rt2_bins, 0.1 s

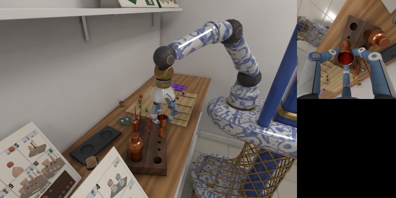R 305 502 223, 0 0 -100, 95 33 0, 37, tips 0 -28 146, 22 12 146, -23 13 146. Base. Camera 44 969 616, 50 -71 -49, -82 -57 -1

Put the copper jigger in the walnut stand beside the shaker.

0 122 142 120 128 130 123 215 128 128 128 128 128 128 128 128 128 128 128 128
